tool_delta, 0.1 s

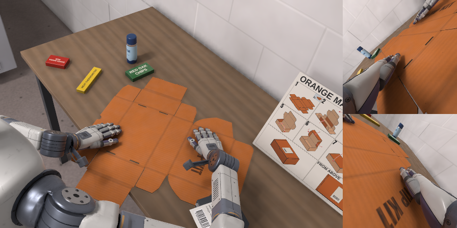R 176 1011 736, -3 97 23, -14 -23 96, 30, tips 55 104 74, 27 143 96, 3 154 102, -18 145 97, -39 120 88. L -186 1011 746, 16 97 17, -64 23 -73, 30, tips 56 -104 74, 26 -144 96, 6 -154 101, -17 -145 98, -40 -120 89. Base. Camera 1798, 5 73 68, 100 -7 0

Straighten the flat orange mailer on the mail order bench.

R503499505503501499496t500500500i500500500m504492508r500500500l500503496 L500503503497500500485i500500500m499510511r500500500l499497496
